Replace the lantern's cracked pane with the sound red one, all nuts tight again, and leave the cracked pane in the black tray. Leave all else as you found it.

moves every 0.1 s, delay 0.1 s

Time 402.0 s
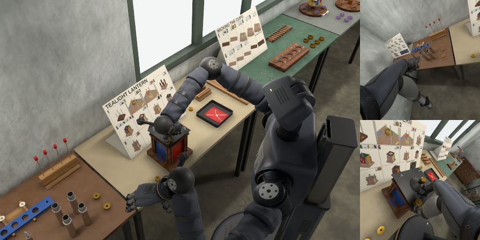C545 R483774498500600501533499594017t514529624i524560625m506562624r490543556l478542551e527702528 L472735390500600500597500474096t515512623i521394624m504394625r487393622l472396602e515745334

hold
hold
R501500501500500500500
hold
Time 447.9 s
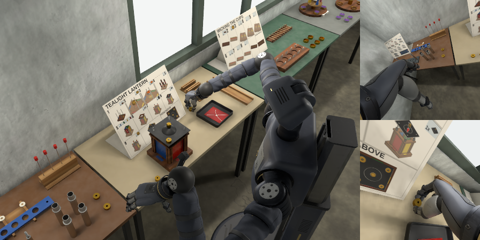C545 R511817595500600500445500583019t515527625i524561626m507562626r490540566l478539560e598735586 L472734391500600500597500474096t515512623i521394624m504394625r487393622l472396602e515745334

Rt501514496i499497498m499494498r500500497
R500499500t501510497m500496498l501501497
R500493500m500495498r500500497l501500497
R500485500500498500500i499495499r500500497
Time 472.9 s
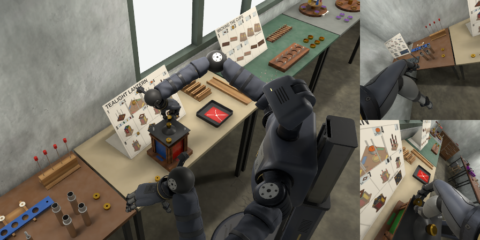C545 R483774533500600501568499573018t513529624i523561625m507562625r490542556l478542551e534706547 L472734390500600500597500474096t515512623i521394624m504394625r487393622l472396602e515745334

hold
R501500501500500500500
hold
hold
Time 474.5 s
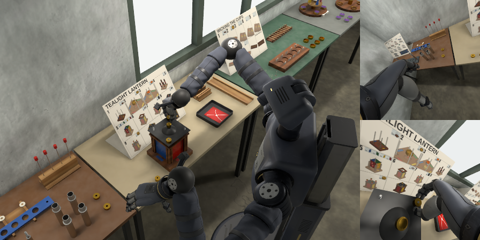C545 R483774533500600501458500591027t514524624i524566625m506567625r490543556l478542551e551700561 L472734391500600500597500474096t515512623i521394624m504394625r487393622l472396602e515745334

R500499500500447500500m500501500r500498506l501498506
R500499500500450500500i500501501l500500504
R500500500499453500500l500500503
R500500501499456500500r500500502l500500502e525515516
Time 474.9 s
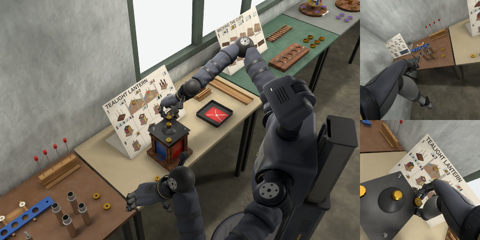C545 R483774533501600501403501526027t515525624i524567625m506568625r490541562l478540556e567706574 L472734391500600500597500474096t515512623i521394624m504394625r487393622l472396602e515745334

R499500501499460501500r500500502
R499500501498463500500r500500502
R499500501499464500500r500500502l500500501e504525508
R499500501499463500500r500500502e497534507
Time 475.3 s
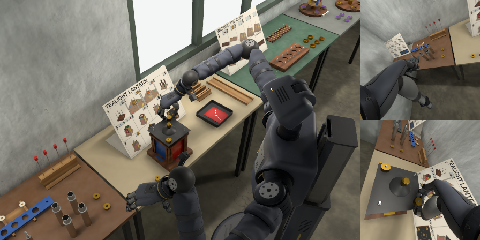C545 R483774533500600501406501467028t515525624i524568626m506568625r490541564l478540558e575712579 L472734391500600500597500474096t515512623i521394624m504394625r487393622l472396602e515745334

R500501501499462500500e489535503
R500500501500458500500l501499501e481533498
R500500500500453500500
R500500499500457500500
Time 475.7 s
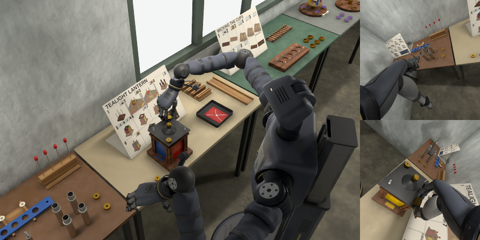C545 R483774533500600501434501425028t515525624i524568626m506568625r490540566l478540559e571727581 L472734391500600500597500474096t515512623i521394624m504394625r487393622l472396602e515745334

R499500499500466500500
R500500500500479500500
hold
hold
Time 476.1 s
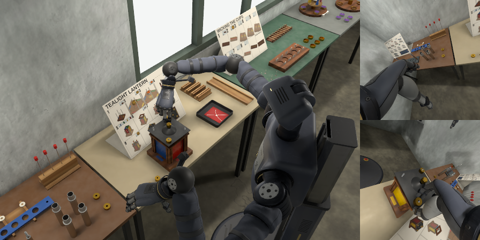C545 R483774533500600500479500402028t515525624i524568626m506568625r490540566l479539559e561731577 L472734390500600500597500474096t515512623i521394624m504394625r487393622l472396602e515745334

hold
hold
Rt500504501i500494500m500495500
R500500500500501500500
R500500500500502500500t500505500i500493500m500495500
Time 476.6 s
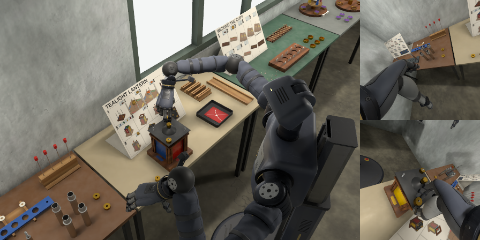C545 R483774533500600500479500402026t515526624i524567626m506567625r490540566l479539559e560731577 L472734391500600500597500474096t515512623i521394624m504394625r487393622l472396602e515745334

R500500501500503500500t500506499i500499499m500500499
R500500501500504500500t500506499
R500500501500506500500t501504499i499494499m500497499
R500500500500514500500t501507498i499490498m500494499r500500498l500500498
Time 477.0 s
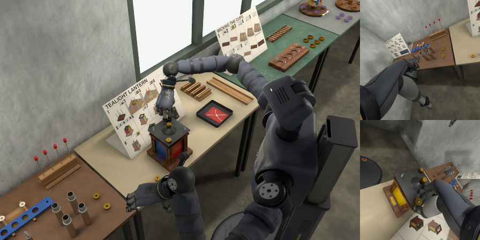C545 R483774533500600500475500403019t515531625i524565626m506565625r490540566l479539559e561731577 L472734390500600500597500474096t515512623i521394624m504394625r487393622l472396602e515745334

R500500500500523500500t502511497i498488497m499491498r500500497
R501500501500534500500t502513497l501500497
R501500501500543500500t502513496m500494498r500500497
R500500501500545501500m500495498r500500497l501501497e522487507
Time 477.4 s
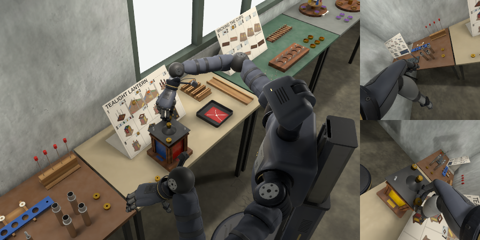C545 R483774533500600500452501412017t514531624i524562626m506562625r490540564l479539558e568730580 L472734390500600500597500474096t515512623i521394624m504394625r487393622l472396602e515745334

R500500501500543501500
R500500501500542500500r500500497l500500498
R500500501500542500500r500500497l500500498
R500500501500542500500
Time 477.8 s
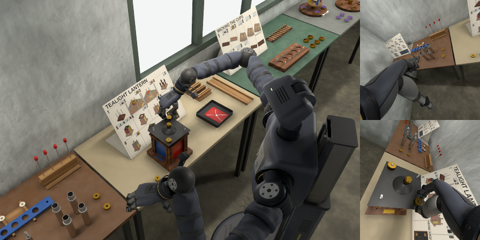C545 R483774533500600500409500459016t514531624i524563626m506562625r490540561l479540555e575725582 L472734390500600500597500474096t515512623i521394624m504394625r487393622l472396602e515745334

R500500501500545500500r500501497l500501498
R500500501500550500500
R500500501501553500500
R500500501501554500500m500496498r499501499l500501499
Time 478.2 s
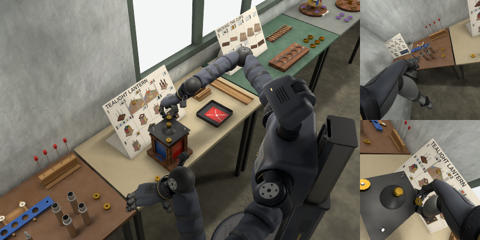C545 R483774533500600500405500532016t515531624i524563626m506561625r491541557l479541552e568722579 L472734390500600500597500474096t515512623i521394624m504394625r487393622l472396602e515745334

R500500501500555500500e456491472
R500500501500555500500
R500500501500554499500m500497499r500502499e462483466
R500501501500554499500e467470461
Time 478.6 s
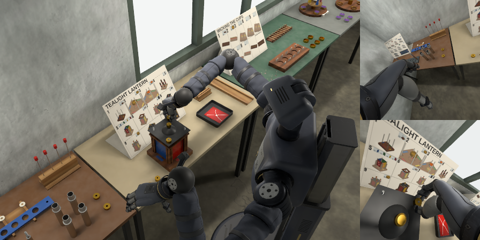C545 R483775533499600500458500591016t514530624i524562626m506561625r490542556l478542551e550720568 L472734390500600500597500474096t515512623i521394624m504394625r487393622l472396602e515745334

R501500501501555499500e473464458
R501500501500555499500e477471459
R500500501500549500500e483481467
R500500501500538500500e488493479
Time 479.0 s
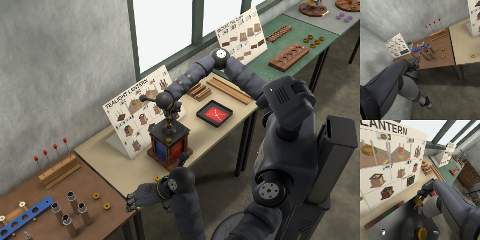C545 R483775533500600501537499593016t513530624i524561626m506561625r490543556l478542551e538707552 L472735390500600500597500474096t515512623i521394624m504394625r487393622l472396602e515745334

R501500501499525500500
hold
R500500501t505514497
hold
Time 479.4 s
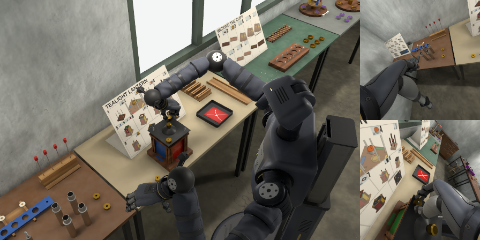C545 R483775533500600501569499572016t513530624i524561626m506561625r490543556l478542551e534706546 L472734390500600500597500474096t515512623i521394624m504394625r487393622l472396602e515745334

hold
R500500501499497500500t502507498i499496499m500498499
R500500501499493500500t499500500i500499500m500500501
R500500501499484500500t500498500i500501500m500502500
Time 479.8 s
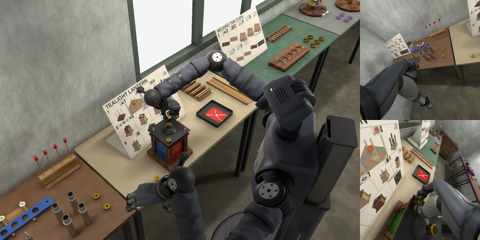C545 R483775533500600501568499573017t513530625i524561626m506561625r490543556l478542551e534706546 L472734390500600500597500474096t515512623i521394624m504394625r487393622l472396602e515745334

R500500501499473500500t500498500i500503500m500503500
R501501501500460500500t500497499i500504499m500504499e515488512
R501500500500451500500t499497500i500505500m500504500
R501500500500447500500t499498499i500503500e526489523
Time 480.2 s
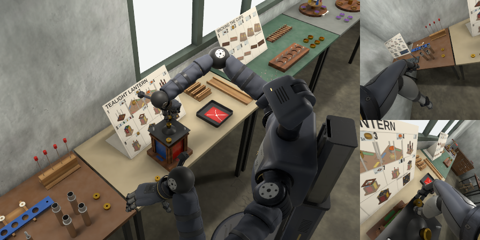C545 R483775533500600500535500594023t513526625i524564626m506564625r490543556l478542551e538703550 L472734391500600500597500474096t515512623i521394624m504394625r487393622l472396602e515745334

R500500500499447500500i500502500
R501500500500447500500t501501500i500502500r500499502l501498503
R501500500500446500500t502501500i500501500m500501500r500498506l501498506e538503533
R500500499499446500500r500498504l500499504
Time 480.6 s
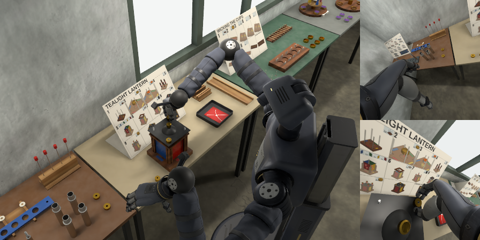C545 R483775533500600500458500591028t513524624i524567625m506567625r490543556l479541551e551700561 L472734391500600500597500474096t515512623i521394624m504394625r487393622l472396602e515745334

R500500499499447500500r500498506l500499502e541524536
R500500501499450500500t501501500r500499505l500500502
R500500502499452500500
R500500501499456501500l500500502
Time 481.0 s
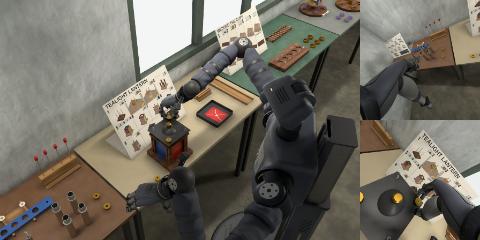C545 R483775533501600501406501534028t515525624i524568625m506568625r490540563l479539556e567708575 L472734391500600500597500474096t515512623i521394624m504394625r487393622l472396602e515745334

R500500500499461501500r500500501l500500502
R499500500499463500500
R499499501499463500500
R499500501499463500500e497526505
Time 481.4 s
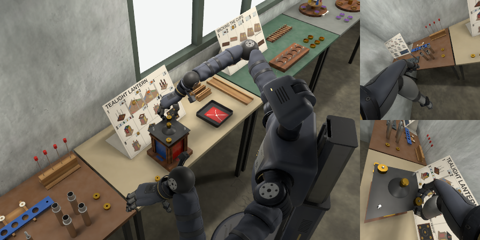C545 R483775533500600501404501473027t515526624i524568625m506568625r490540566l478539559e575714580 L472734391500600500597500474096t515512623i521394624m504394625r487393622l472396602e515745334

R499500501499463500500e489535503
R500501501500458500500e483533499
R500500500500452500500
R500500500499457500500
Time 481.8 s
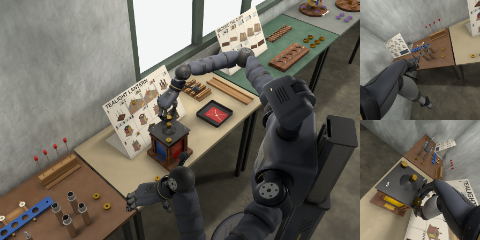C545 R483774533500600500427501431027t515526624i524568625m506568625r490540566l478539559e571726581 L472734391500600500597500474096t515512623i521394624m504394625r487393622l472396602e515745334

R500500499499466500500
R500500500500480500500
R500500500501492500500
hold
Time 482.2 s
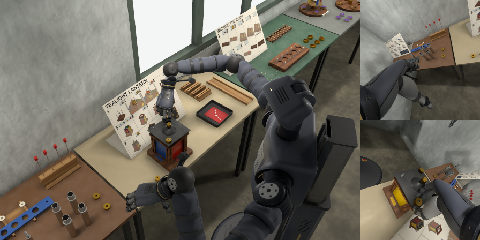C545 R483775533500600500478500402027t515526624i524568625m506568625r490540566l478539559e561730577 L472734391500600500597500474096t515512623i521394624m504394625r487393622l472396602e515745334

hold
R500500500500501500500t500501500i500497500m500498500
Rt500504500i500495500m500495500
R500500500500502500500i500495500
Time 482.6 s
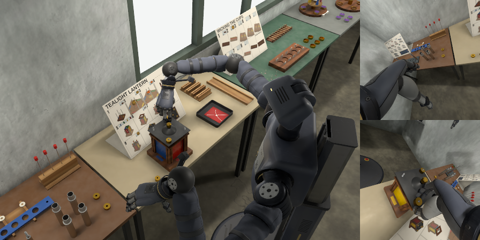C545 R483775533500600500479500402025t515526624i524566626m506567625r490540566l478539559e560730577 L472734391500600500597500474096t515512623i521394624m504394625r487393622l472396602e515745334

R500500500500503500500t500504500i500494500m500495500
R500500501500504500500t500501500i500499500m500498500
R500500501500506500500t500504499i499497499m500498499
R500500501500514500500t501509498i499496498m500496498r500500497l501500498
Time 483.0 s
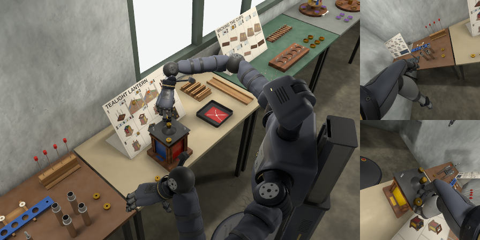C545 R483775533500600500474500403020t515529624i524563626m506563626r490540566l478539559e561730577 L472734390500600500597500474096t515512623i521394624m504394625r487393622l472396602e515745334

R500500501500523500500t501512497i499493498m500494498
R501500501500533500500m500494498r500500497l501501497e525490510
R500500500500541500500t501511497i499492498m500493498r500500497
R500500500500543501500i498492498m500493497r500500497l500500498e521485506
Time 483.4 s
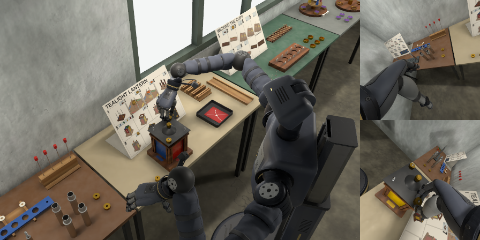C545 R483775533501600500445500416017t515531624i524563626m506563625r490540563l479540557e568728580 L472734391500600500597500474096t515512623i521394624m504394625r487393622l472396602e515745334

R500500500500542501500r500500497l500500498
R500500501500541500500i498493498r500500497l500500498
R500500501500540500500
R500500501500540500500t502512497r500501497l500501498e494484495
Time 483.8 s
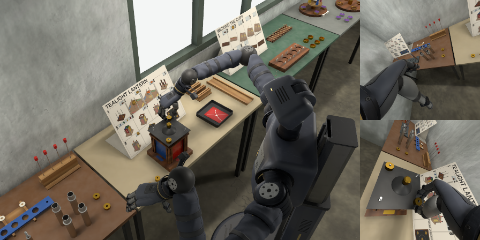C545 R483775533500600500404500471017t515530624i524562626m507563625r490540559l479540554e575723582 L472734390500600500597500474096t515512623i521394624m504394625r487393622l472396602e515745334

R500500501500542500500
R500500501500546500500
R500500501500550500500r499501499l500501498e468485483
R499500501500553500500
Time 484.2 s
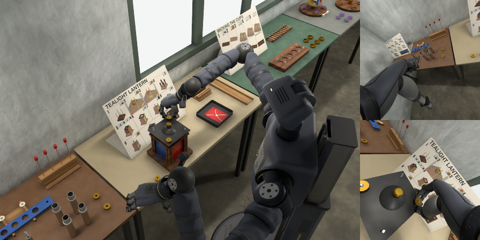C545 R483775533500600500406500535017t516530624i524562626m507562625r490541557l478541552e569717579 L472734390500600500597500474096t515512623i521394624m504394625r487393622l472396602e515745334

R499500501501555500500
R499500501501555500500t500511497i499495499m499496499r500502499e456493469
R500500501500554500500t500513496i499494498e460494468
R500501501500554499500i499495498e465489466
